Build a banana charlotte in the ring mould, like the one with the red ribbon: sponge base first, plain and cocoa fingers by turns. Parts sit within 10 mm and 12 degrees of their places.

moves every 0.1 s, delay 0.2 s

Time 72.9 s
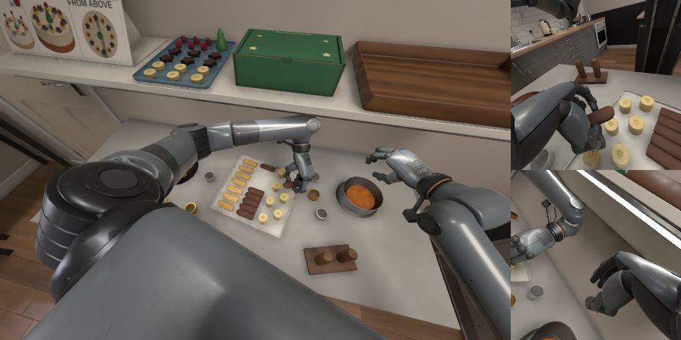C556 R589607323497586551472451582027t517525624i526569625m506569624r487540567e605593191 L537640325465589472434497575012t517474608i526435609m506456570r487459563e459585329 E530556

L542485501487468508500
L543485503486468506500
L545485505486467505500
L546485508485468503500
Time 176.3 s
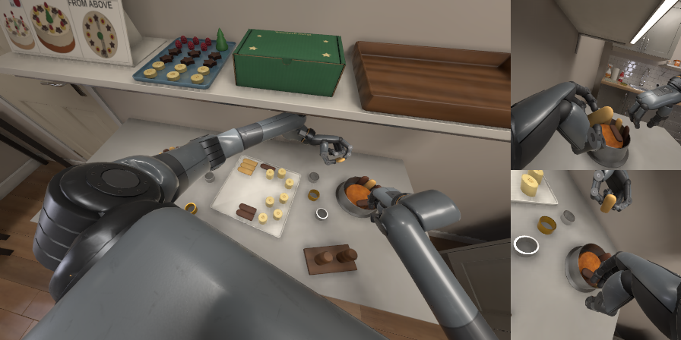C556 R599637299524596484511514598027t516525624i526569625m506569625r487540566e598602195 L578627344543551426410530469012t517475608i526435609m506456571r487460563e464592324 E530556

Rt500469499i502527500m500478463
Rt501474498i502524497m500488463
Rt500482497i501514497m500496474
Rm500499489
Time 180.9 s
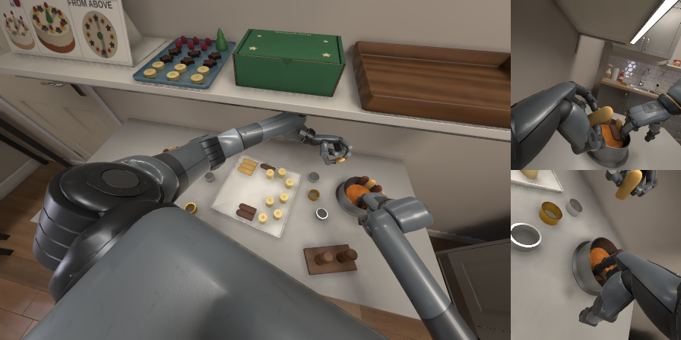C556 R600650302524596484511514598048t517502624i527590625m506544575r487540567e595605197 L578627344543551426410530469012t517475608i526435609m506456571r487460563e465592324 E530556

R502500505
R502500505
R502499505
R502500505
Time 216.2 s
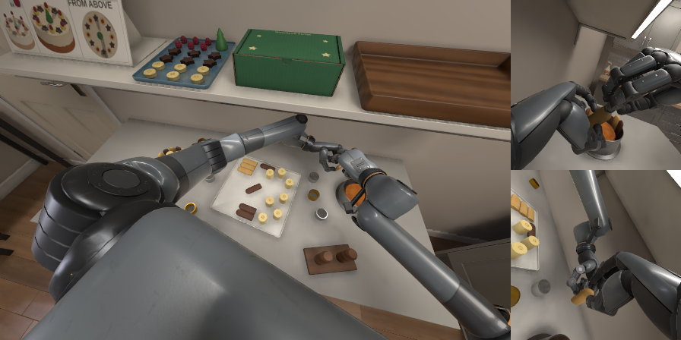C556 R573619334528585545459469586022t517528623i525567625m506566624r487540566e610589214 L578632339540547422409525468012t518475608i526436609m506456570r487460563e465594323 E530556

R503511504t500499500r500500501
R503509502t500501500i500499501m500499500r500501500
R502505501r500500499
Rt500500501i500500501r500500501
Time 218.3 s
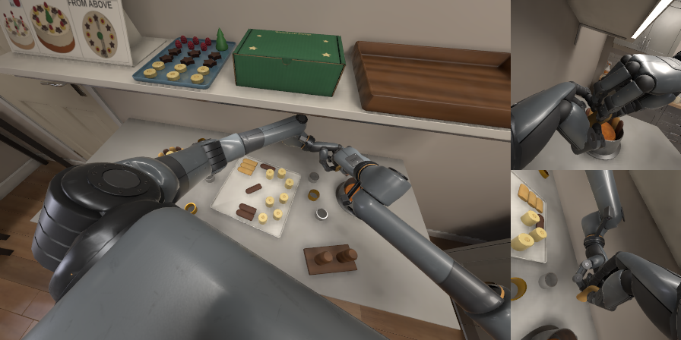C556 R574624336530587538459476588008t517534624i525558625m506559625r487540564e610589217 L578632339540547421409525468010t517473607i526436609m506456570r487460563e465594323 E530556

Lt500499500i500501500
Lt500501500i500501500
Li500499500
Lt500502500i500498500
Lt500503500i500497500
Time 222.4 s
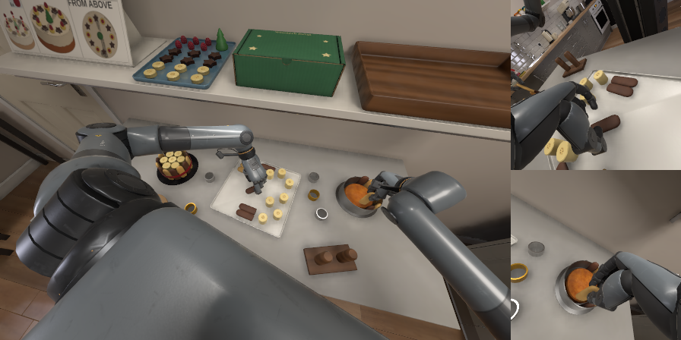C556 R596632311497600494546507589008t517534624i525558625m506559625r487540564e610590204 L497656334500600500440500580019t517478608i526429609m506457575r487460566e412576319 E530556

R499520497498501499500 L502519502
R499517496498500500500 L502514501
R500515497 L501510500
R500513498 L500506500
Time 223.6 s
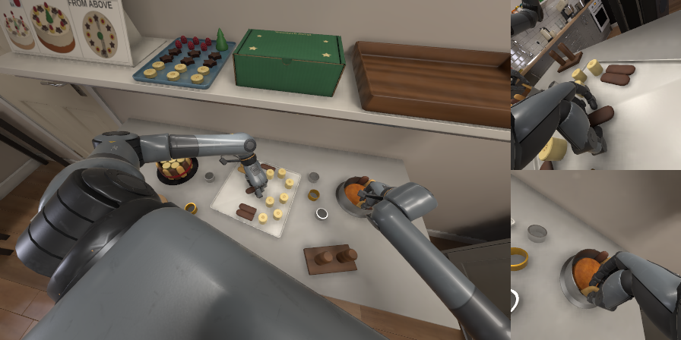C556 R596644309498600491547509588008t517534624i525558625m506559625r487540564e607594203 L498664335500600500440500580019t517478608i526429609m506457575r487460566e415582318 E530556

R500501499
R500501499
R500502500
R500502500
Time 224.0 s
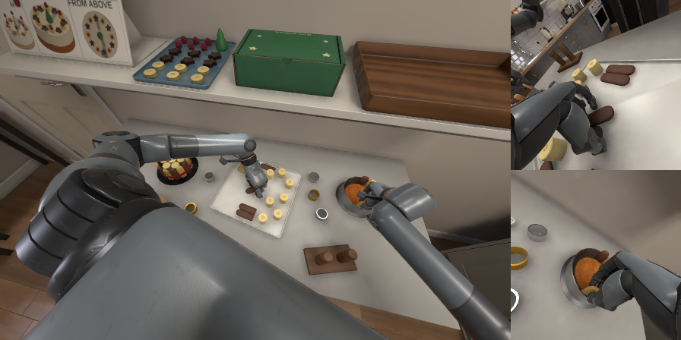C556 R596644309498600491547509588008t517534624i525558625m506559625r487540564e607594203 L498664335500600500440500580019t517478608i526429609m506457575r487460566e415582318 E530556

R501504499502500499500
R501507498503500498500
R500508498503500498500
R499506499503500498500
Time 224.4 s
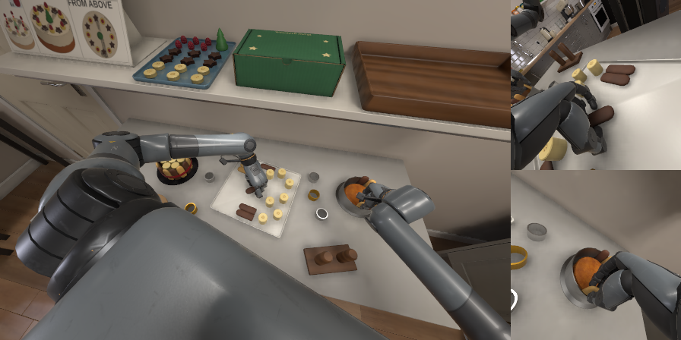C556 R596646309499600493547506588008t517534624i525558625m506559625r487540564e606595201 L498664335500600500440500580019t517478608i526429609m506457575r487460566e415582318 E530556

R499503499502500499500
hold
hold
R500500500t501502500i500499500 Lt500495500i499505500
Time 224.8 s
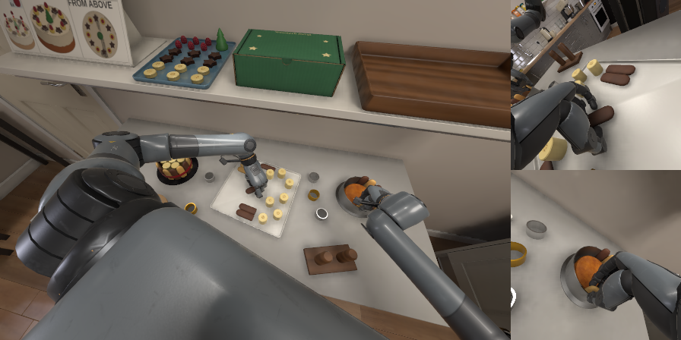C556 R596648309501600496547503588008t517534624i525558625m506559625r487540564e605596200 L498664335500600500440500580019t517478607i526429609m506457575r487460566e415582318 E530556

Rt500499500i500499500m500499500 L499501500
Ri500501500m500501500 Li499505500
Rt500498500i500502500m500502500 Li499505500
Rt500498500i500503500m500503500 Lt501502500i500501500
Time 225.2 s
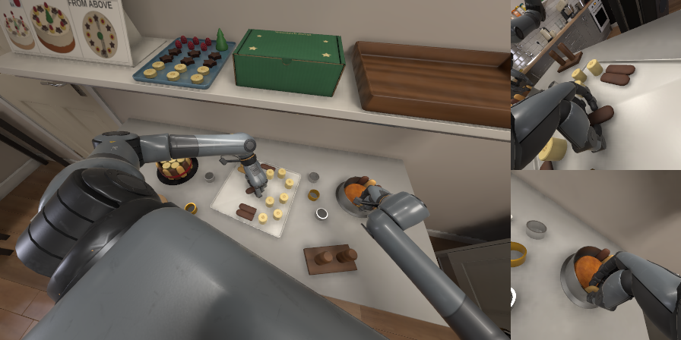C556 R596648309501600496547503588010t517533624i525559625m506559625r487540564e605596200 L498664335500600500440500580013t517475608i526434609m506457575r487460566e415582318 E530556

R500499500t500497500i500503500m500504500 Lt501501499m500500498r500500499
R500494500t500493500i501508500m500508500r500500501 L500501501t501498499i500502499m500500497r500500497
R500487501r500500502e505494501
R498482502m500504500r500500502e507492502 Lt500498500m500500497r500500498
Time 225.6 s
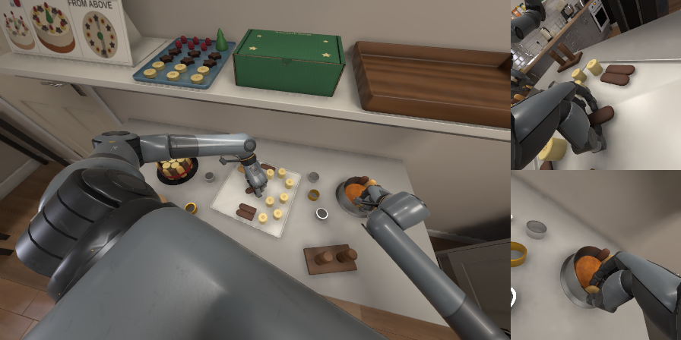C556 R596647308501600496547503588018t517529624i525564625m506565625r487540564e605595200 L498664335500600500440500580013t518475607i526435609m506456573r487460565e415582318 E530556

R494479504501498501500r500500502 L500500500r500500499
R483478511503494502500 L500498500
R471477518505490502500 L500494500r500500499
R461476523506487503500 L500485500
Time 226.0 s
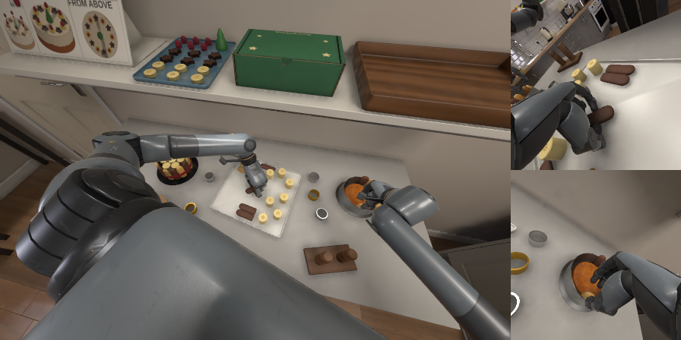C556 R591637312499600500542501591027t517525624i525568625m506569625r487540567e608593202 L498664335500600500440500580012t517474607i526435609m506456570r487460563e415582318 E530556

R457474526507486505500 L500477500500499500500
R455473528507485506500 L504478501500497503500
R456473527507485505500 L510484500499493507500
R459474526507486505500e497499528 L520486500497486513500e517498513
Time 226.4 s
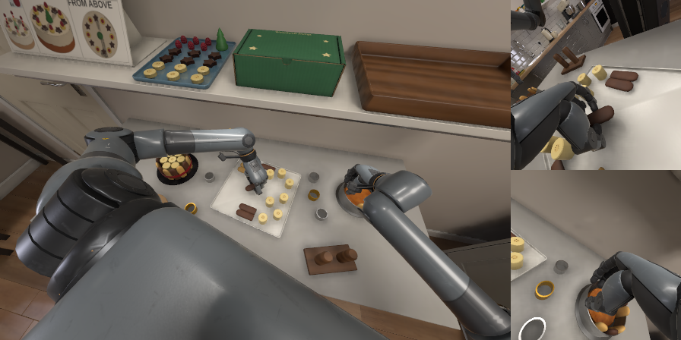C556 R572625324492599509521493597027t517525624i525568625m506569625r487540567e607595212 L500655335497600500437498578012t517474607i526435609m506456570r487460562e414578319 E530556

R464477524506488506500 L530486501496480520500
R476485516504492505500 L536486501493476523500
R487492508502495503500 L537486501491474524500
R495496503 L537486501488473523500
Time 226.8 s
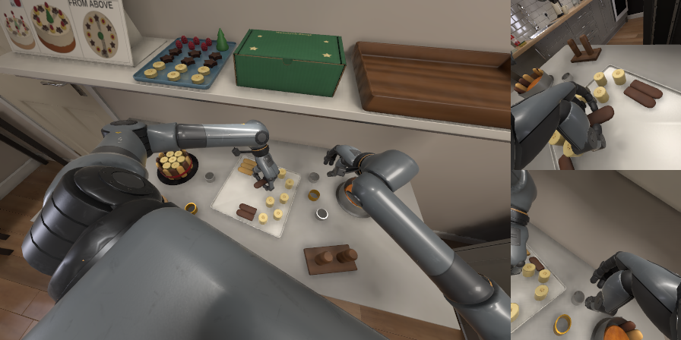C556 R559617332484598514507487599027t517525624i525568625m506569625r487540567e605595222 L511649335470594487419482556012t517474607i526435609m506456570r487460562e425579325 E530556

L537486502486473522500
L535487502484474520500
L534487503482474519500
L533488503481474517500
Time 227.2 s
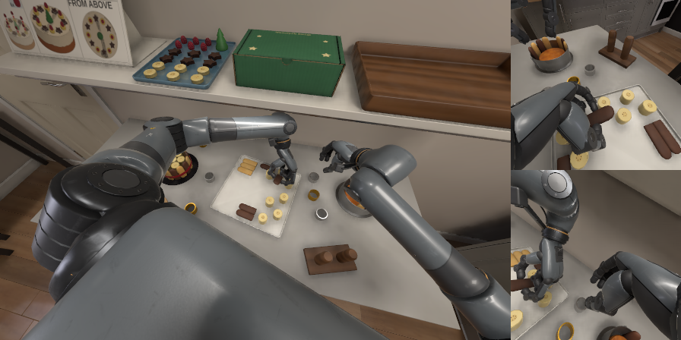C556 R558617333483597514506486599027t517525624i525568625m506569625r487540567e605595223 L525643335454577457412465531012t517474607i526435609m506456570r487460562e446581331 E530556

L533488503480474514500
L531488502478474511500
L530488502477474510500
R499500500 L528489502476475507500
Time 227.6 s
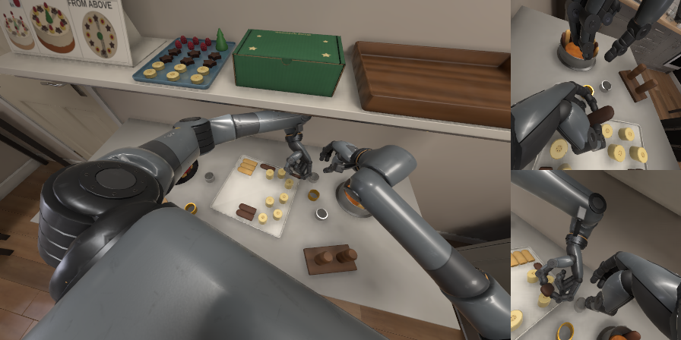C556 R558617333483597514506486599027t517525624i525568625m506569625r487540567e605595223 L539637334464547420413451510012t517474607i526435609m506456570r487460562e461583331 E530556

L526490501478477505500
L518494500485483503500
L510496500492491501500
L504498500496496500500
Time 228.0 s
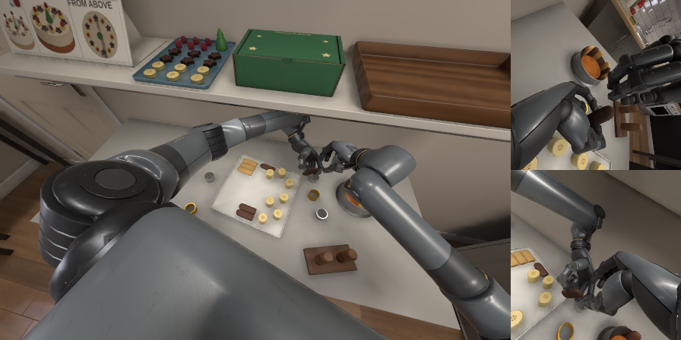C556 R558617333483597514506486599027t517525624i525568625m506569625r487540567e605595223 L552631334492516402417444498012t517474607i526435609m506456570r487460562e467585328 E530556

hold
hold
R499503500500502500500t500504500i500496500m500497500
R497507500500503501500t500506499i500498500m500498500r500500499
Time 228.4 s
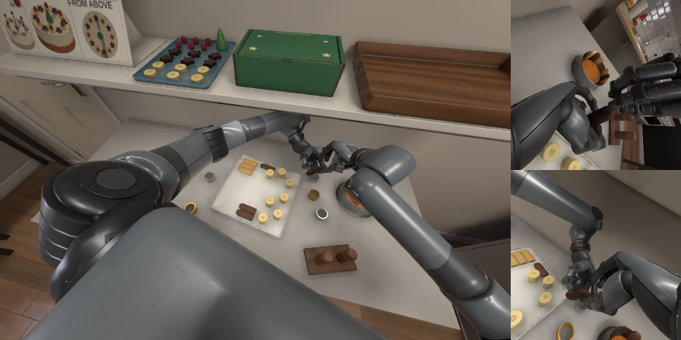C556 R558617333483597514506486599027t517525624i525568625m506568625r487540567e605595223 L553631334494513401417444498012t517474607i526435609m506456570r487460562e467586328 E530556

R494511500500503501500i500498499m500498499r500500498
R492514501500503501500i500498500m500499500r500500501
R493513501t500499500i500499500m500498500r500500501
R495509501
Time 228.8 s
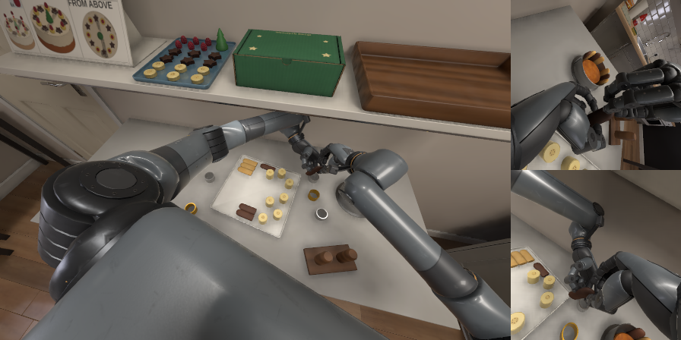C556 R555622333482597515511487599018t517530623i525565625m506566624r487540566e602598223 L552631334494514401417444497012t517474607i526435609m506456570r487460562e467586328 E530556

hold
hold
hold
Rt500504500i500495500m500495500
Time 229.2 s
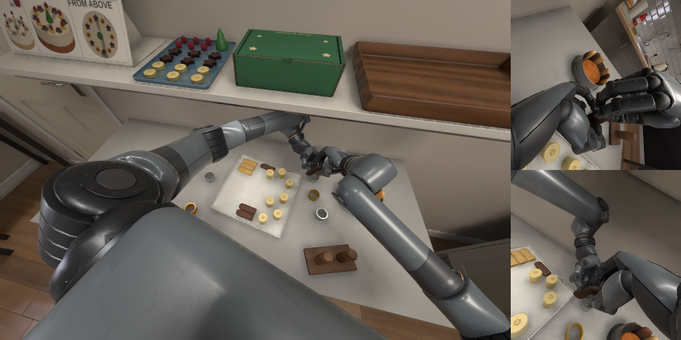C556 R554623334482597515511487599019t517529623i525565625m506564625r487540567e601599223 L552631334494514401417444497012t517474607i526435609m506456570r487460562e467586328 E530556

hold
Rt500504500i500495500m500495500
Rt500504500i499495500m500495500
Rt500504500i500495500m500495500
Rt500499500i499494500m500500499
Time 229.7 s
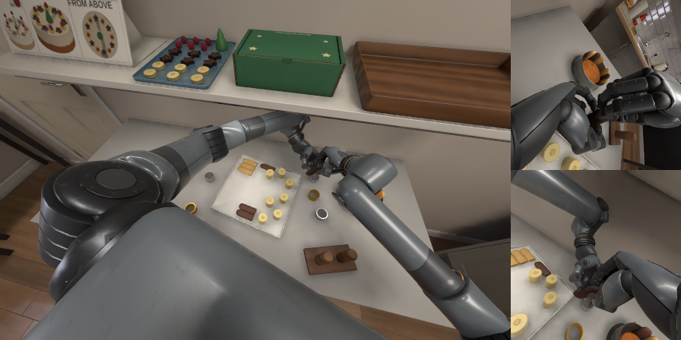C556 R554623334482597515511487599009t517533624i525559625m506559625r487540567e601599223 L552631334494514401417444498012t517474607i526435609m506456570r487460562e467586328 E530556

Rt501503499i500499499m500499499r500500499
Rr500500498 L500500500
Rt501505499r500500497
Rt500504499
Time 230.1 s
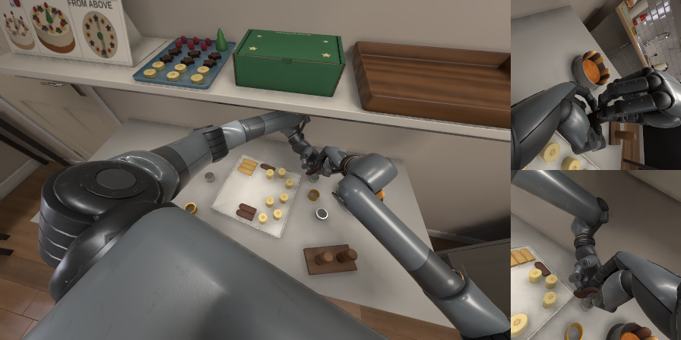C556 R554623334482597515511487599009t517533624i524558625m506558625r487540565e601599223 L552631334494514401417444498012t517474608i526435609m506456570r487460562e467586328 E530556

hold
hold
Li500501500
Li500501500
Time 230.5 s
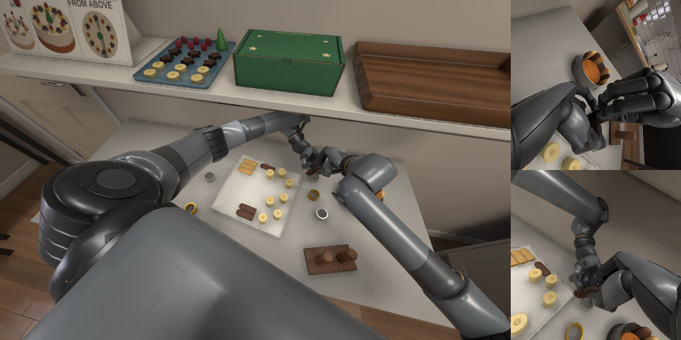C556 R554623334482597515511487599008t517533624i525558625m506558625r487540564e601599223 L552631334494514401417444498012t517474607i526435609m506456570r487460562e467586328 E530556

Lt500501500i500499500
Lt500502500i500498499
Lt500503500i500497500
Lt500504500i500497500
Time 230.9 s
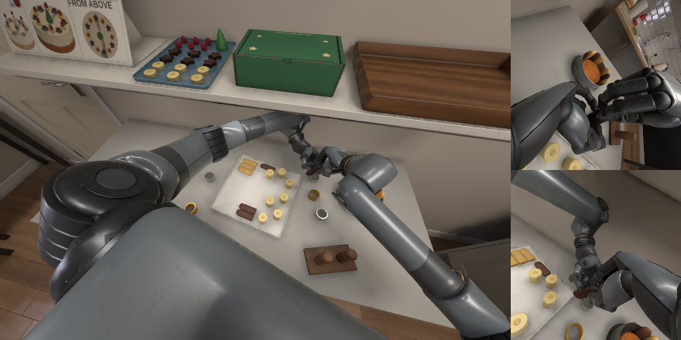C556 R554623334482597515511487599008t517533624i525558625m506558625r487540564e601599223 L552631334494514401417444498013t517475607i526434609m506456570r487460562e467586328 E530556

Li500497500m500500501
Lt500501500m500500503r500500502
Lm500500503r500500503
Lm500500503r500500503
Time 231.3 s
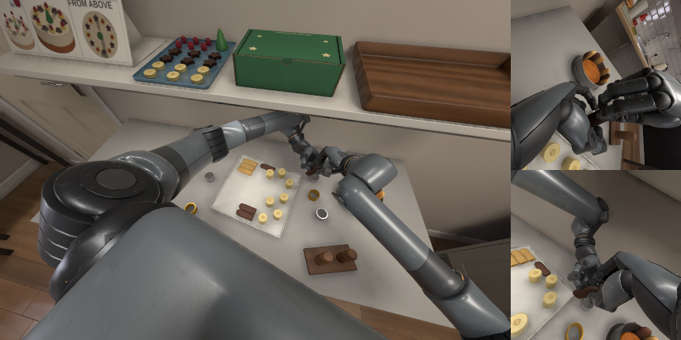C556 R554623334482597515511487599008t517533624i525558625m506558625r487540564e601599223 L552631334494514401417444498019t517479607i526430609m506457571r487460563e467586328 E530556

R501499498 L500499503r500500502
R502496494 L501499508r500500502
R507491490 L499499510501502500500m500500501r500500501
R515484488 L495499506504505499500
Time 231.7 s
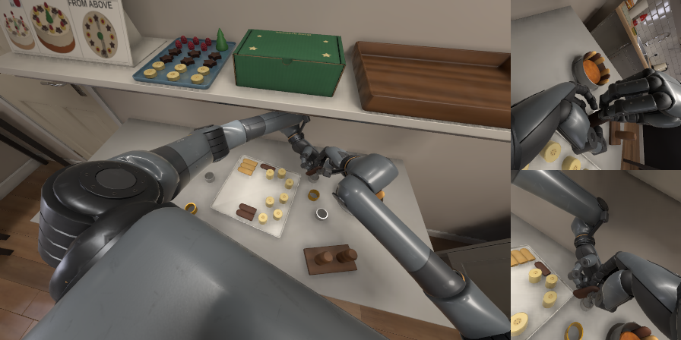C556 R555622332482597515511487599008t517533624i525558625m506558625r487540564e602599222 L553631336494514401417444498018t517478607i526430609m506457574r487460566e469585328 E530556

R527480487 L487501495508512498500e496493505
R538477487 L476504481513521497500
R545480487499498499500 L471506473516526495500
R548485487498493497500m500497499 L469507470517528493500
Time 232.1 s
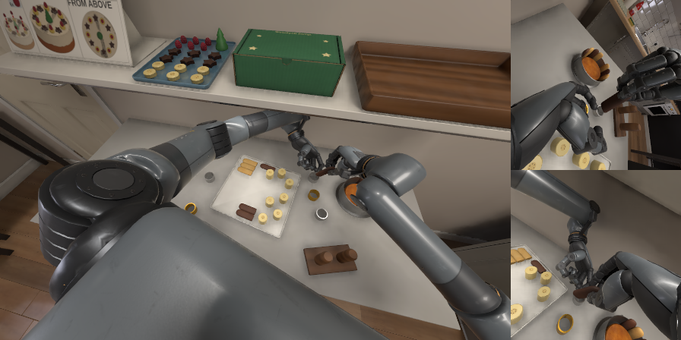C556 R566615327482597515511487598008t517533624i525558625m506558625r487540564e608593215 L546632334477525406416446506018t517478607i526430609m506457575r487460567e468583329 E530556

R548494487496484493500 L468507470516529491500
R547502488494474488500 L469507473515529489500
R547510489494466484500 L470508475514529487500
R545518488496463482500 L471508477512529486500
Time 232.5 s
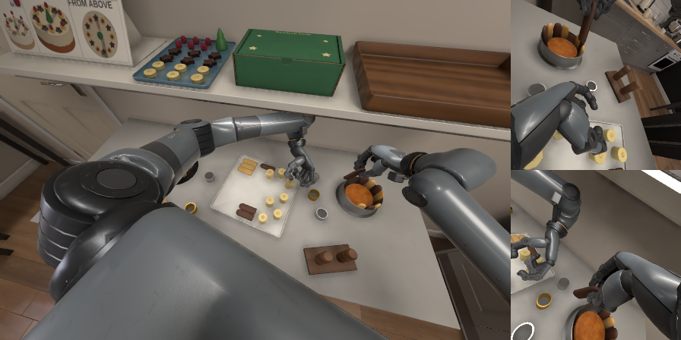C556 R587612321490599506486492599008t517533624i525558625m506558625r487540564e616578208 L531636323447551433417453530018t517478607i526430609m506457575r487460567e456583331 E530556

R544527487498462482500 L471508479510530485500
R542533486500463482500 L472508481508529484500e475497498
R534530488501470485500 L474508483507529483500e475496498
R522522492502481490500 L474508485505529482500
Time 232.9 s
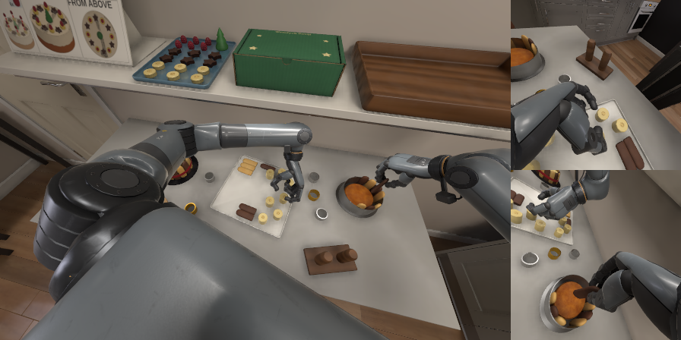C556 R609624315517598506432507573008t517533624i525558625m506558625r487540564e619571208 L517641314440575473429466562018t517478607i526430609m506457575r487460567e445583330 E530556

R510512496501490495500 L474508489502529482500
R503504499 L474509492500529482500
L476509494498529481500
L477509497496529482500
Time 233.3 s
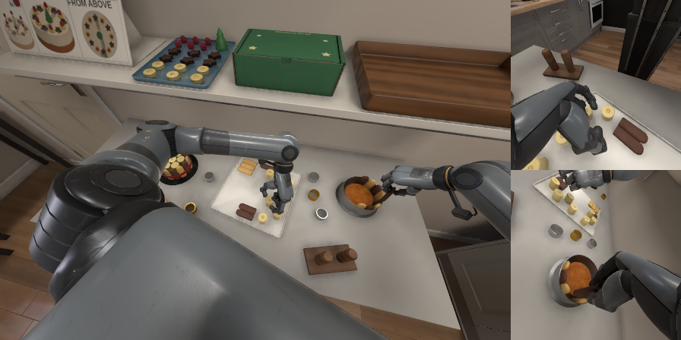C556 R613629314522597510424511564008t517533624i525558625m506558625r487540564e619572208 L507645311455589497451479585018t517478607i526430609m506457575r487460567e433582328 E530556

L479510500494529483500
L481510503492528483500
L482509506491528484500
L483509508490527486500
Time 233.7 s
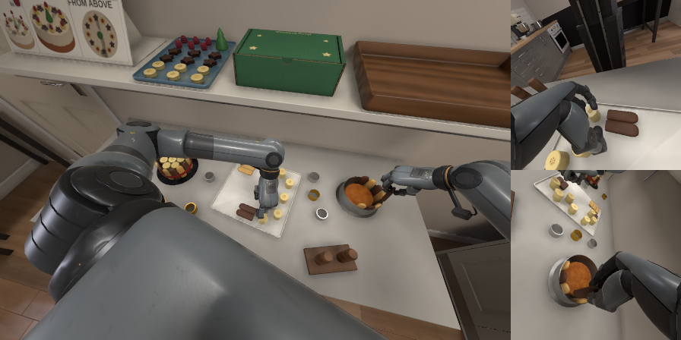C556 R613629314522597510424511564008t517533624i525558625m506558625r487540564e619572208 L498650311484599502493497600018t517478607i526430609m506457575r487460567e424580325 E530556

L488508507491522490500
L494505504494513494500
L497502502497506497500
hold
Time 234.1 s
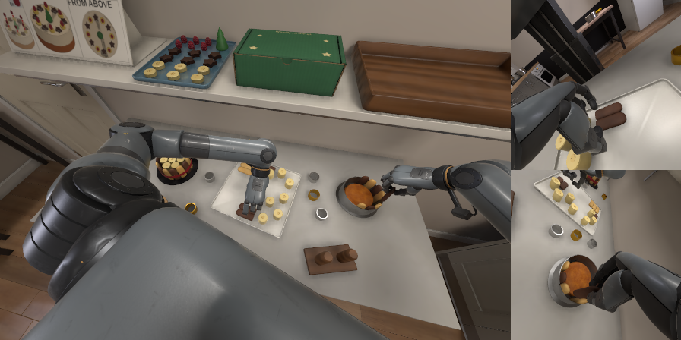C556 R613629314522597510424511564008t517533624i525558625m506558625r487540564e619572208 L494653313497600493521507598018t517478607i526430609m506457575r487460567e423580324 E530556

L500500500500501500500
hold
hold
L500500500
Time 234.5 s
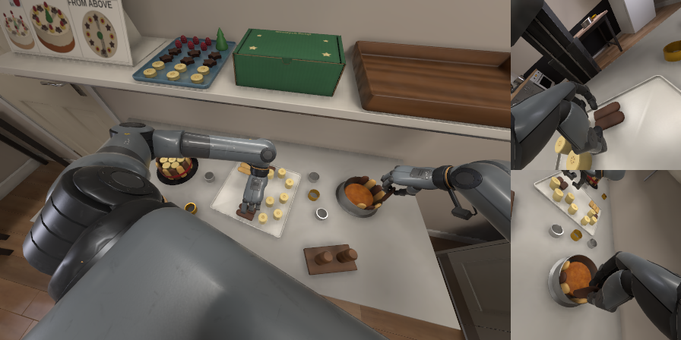C556 R613629314522597510424511564008t517533624i525558625m506558625r487540564e619572208 L494653313497600493522508597018t517478607i526430609m506457575r487460567e423580324 E530556

hold
R500502500 L500502500
R500505499501499500500 L499505500
R501511499501497500500 L499512500
R502517499500497500500 L499520500
R503520498500497500500 L499521500
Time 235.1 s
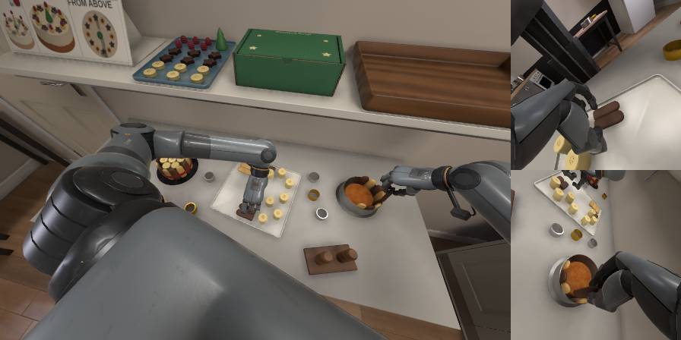C556 R614631314522597511422511562008t517533624i525558625m506558625r487540564e619573208 L494655313497600493522508597018t517478607i526430609m506457575r487460567e423581324 E530556

R504518497500498499500 L499515500
R504516497 L500508501501499500500
R502516498499500499500 L501503502503499499500
R501516499500500500500 L502501506503500498500
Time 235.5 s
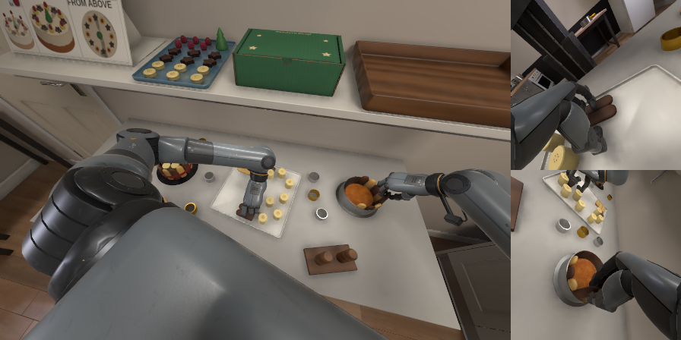C556 R615639313522597511421511560008t517533624i525558625m506557625r487540564e617575208 L494662314497600493522508597018t517478607i526430608m506457575r487460567e425584323 E530556

R501516499502500502500 L504502511503500499500i500499501
R501514499502500503500 L506502514502500499500
R502510499502500503500 L506501514
R501506499502500502500 L505500511
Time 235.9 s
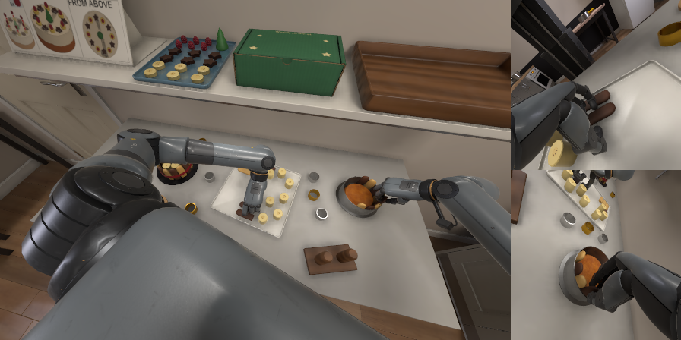C556 R615646312520597513421509560008t517533624i525558625m506557625r487540564e616579208 L495663318499600497522503598019t517478607i526429609m506457575r487460567e426584323 E530556

L503500506499500501500
R500501500 L501500501497500502500
L499501498494500503500
L499501498494500502500
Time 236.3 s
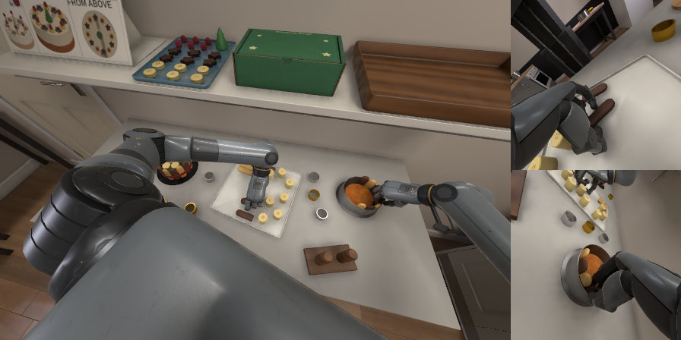C556 R616647312518597515421506560008t517533624i525559625m506557625r487540564e616580208 L497663321498600495522505598019t517478607i526429609m506457575r487460567e429585324 E530556

L500501499497500501500
hold
hold
Rt500501500i500499500m500499500 L499500500501495500500
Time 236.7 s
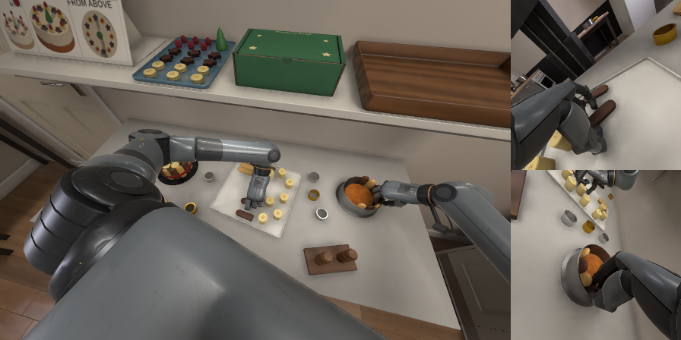C556 R615648312518597514420506560008t517533624i525559625m506557625r487540564e616580208 L496663320495599489522511597019t517478607i526429609m506457575r487460567e430586324 E530556

Rt500499500i500499500m500499500 L497500500503490499500
Ri500501500m500501500 L495499500505484499500e480491495
R500499499t500498500i500502500m500502500 L495499499506480499500e476489493
Rt500498500i500503500m500503500 L496499500506481498500
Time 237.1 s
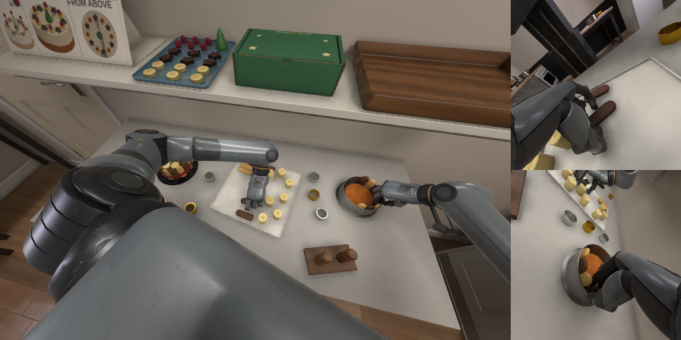C556 R615648312518597514420506560010t517532624i525559625m506558625r487540564e616580208 L495663320497600493508507599019t517478607i526429609m506457575r487460567e425584323 E530556

Rt500497500i500503500m500503500 L497500500505485498500
Rt500493500i501508500m500509500r500500501 L498502500503492499500
Rt500495500r500500502 L499503499
Rr500500502 L500503500
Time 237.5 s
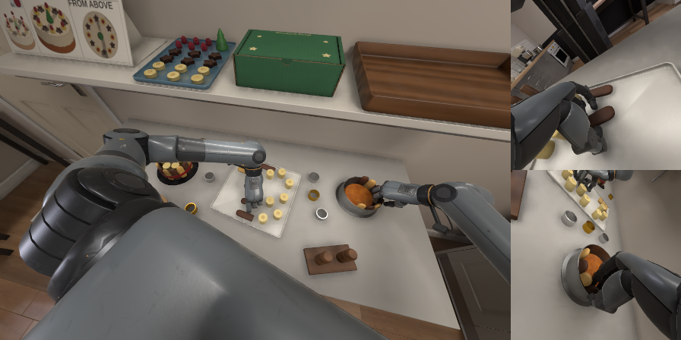C556 R616648312518597514420506560018t517528624i525564625m506563625r487540564e616580208 L494664320500600500486500599019t517478607i526429609m506457575r487460567e418582320 E530556

Rr500500502 L500501500500500500500
hold
hold
hold
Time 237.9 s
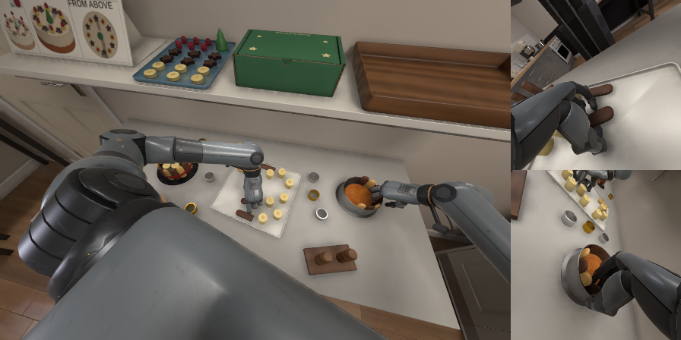C556 R616648312518597514420506560027t517525624i525569625m506568625r487540566e616580208 L494664320500600500485500599018t517478607i526430609m506457575r487460567e417582320 E530556

hold
hold
hold
hold
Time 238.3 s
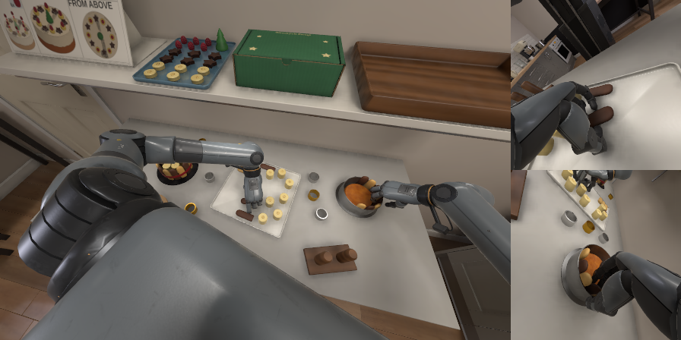C556 R616648312518597514420506560027t517525624i526569625m506568625r487540566e616580208 L494664320500600500485500599018t517478607i526430609m506457575r487460567e417582320 E530556

R500499500 Lt500495500i500505500
R500497500
R499488500 Li500505500
R498479501500501501500 Li500505500
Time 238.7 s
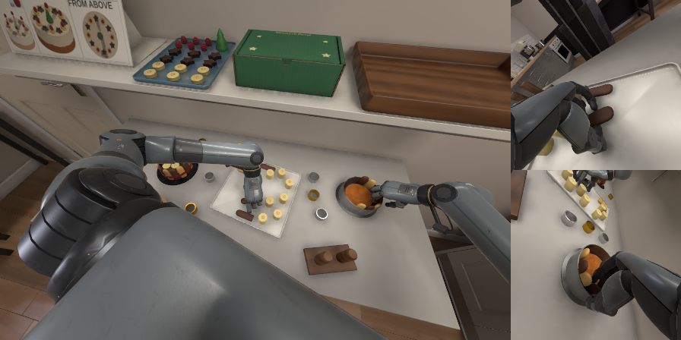C556 R616647312518597514420506560027t517525624i526569625m506568625r487540566e616579208 L494664320500600500485500599013t517475607i526433609m506457575r487460567e417582320 E530556

R491478504499504504500 Lt500502500i500501500
R482480508498509507500 Lt500501499m500500498r500500498
R469479514497516512500 Lt501498499i500502499m500500497r500500497
R458475519498521517500 Lm500500497
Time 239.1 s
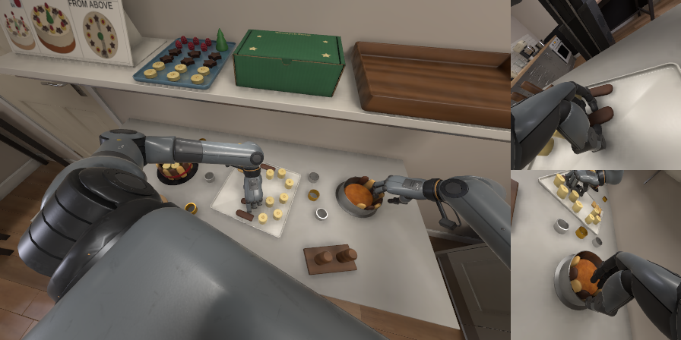C556 R611638314514598512425503566027t517525624i526569625m506568625r487540566e617577208 L494664320500600500485500599013t517476607i526435609m506457574r487460566e417582320 E530556

R453474520499523520500e499503503 Lt500498500m500500497r500500498
R450474520501524521500e497507502 L500500500
R450474519503525520500e493515499 L500498500
R451474518504525520500 L500494500
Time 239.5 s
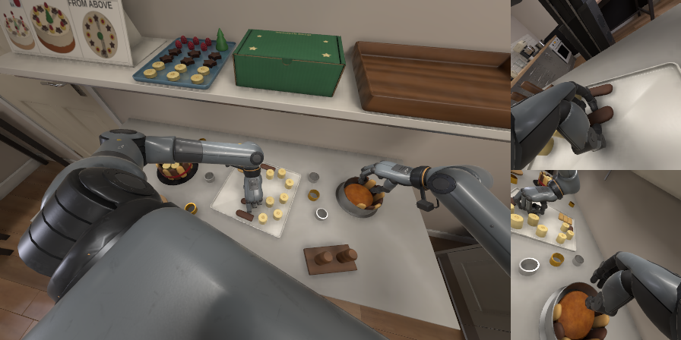C556 R588626324487599511457484589027t517525624i526569625m506568625r487540566e616579209 L494664320500600500485500599012t517474607i526435609m506457570r487460563e418582320 E530556

R452476517506523519500 L500485500
R456478515507521517500 L501477499
R469484511506515512500 L503478498501497502500
R483491506504509507500 L506483496501492505500
